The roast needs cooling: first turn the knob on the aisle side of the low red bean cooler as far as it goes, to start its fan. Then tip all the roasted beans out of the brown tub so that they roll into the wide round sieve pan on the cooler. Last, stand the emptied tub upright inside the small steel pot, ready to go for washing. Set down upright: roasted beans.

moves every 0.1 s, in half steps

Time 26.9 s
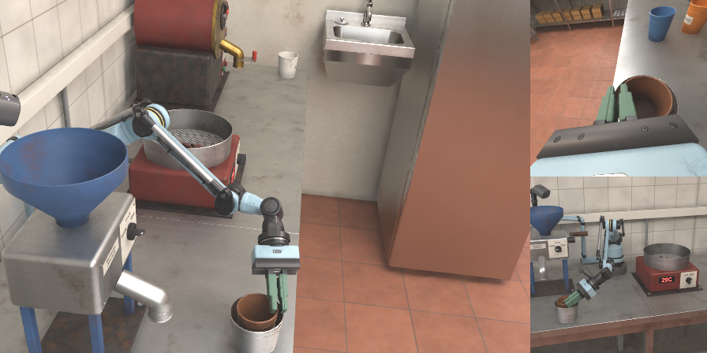C531 R525698453510550414401496486017

hold
hold
R500492500
R500470502
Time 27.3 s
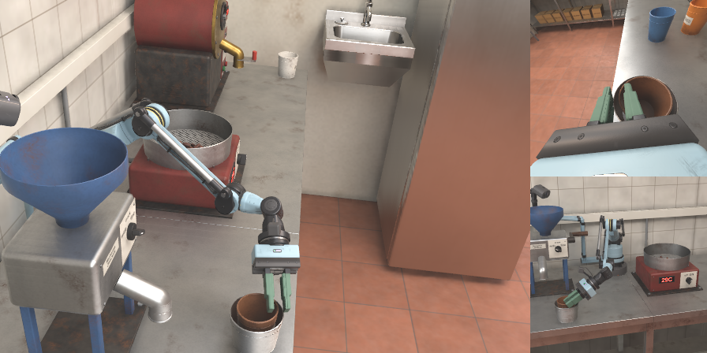C531 R525697453510550414401496486022

R500444508498500500540
R498420523498500500540
R497406537500500500540
R494406546500500500540
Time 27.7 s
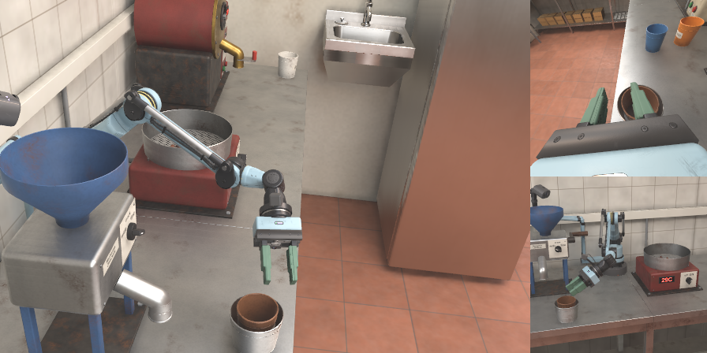C531 R524680458510550414401496486049

R494416544500500500540
R496436535500500500537
R498460521
R500482510
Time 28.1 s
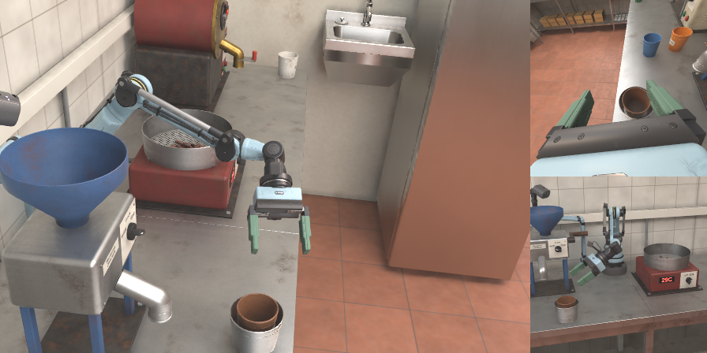C531 R523668465510550414401496486094

hold
R500500500
hold
hold
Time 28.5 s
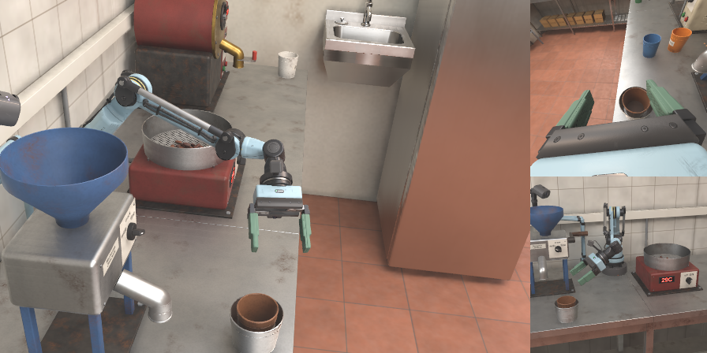C531 R523668465510550414401496486094

hold
hold
hold
hold
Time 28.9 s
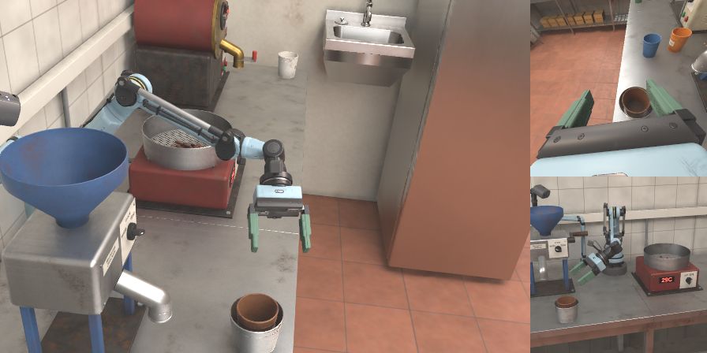C531 R523668465510550414401496486094

hold
hold
hold
hold
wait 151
done
